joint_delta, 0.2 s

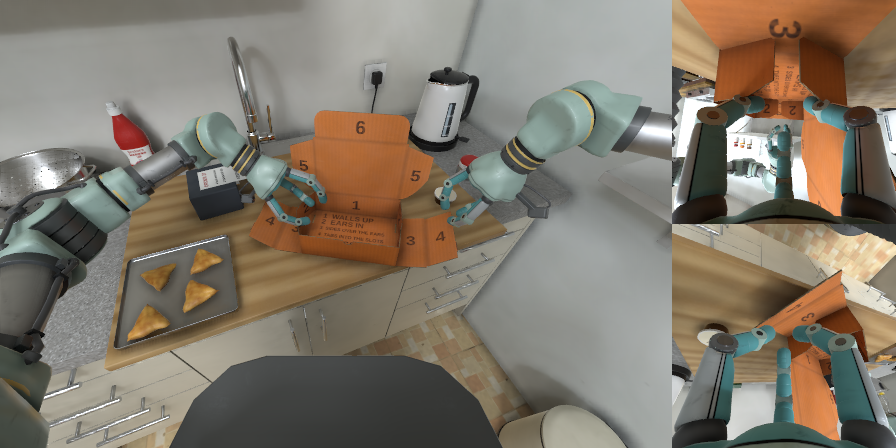R joints 107 57 -106 106 -98 76 102, 509 -247 130, 16 32 -93, -24 93 28, 24, tips 0 -20 147, 17 10 146, -17 10 147. L joints 73 34 -69 80 -88 84 38, 547 54 109, -12 -75 -65, 88 22 -42, 51, tips 0 34 147, 29 -17 147, -29 -17 147. Torso joints 402. Base. Head 0 47. Camera 106 -1 527, 68 0 -73, 0 -100 0

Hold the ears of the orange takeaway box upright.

R457549527414621521477499t500499499i499500500m500500500 L495501501502500495500503t500501500i504501500m500500500 B500500500 E499500
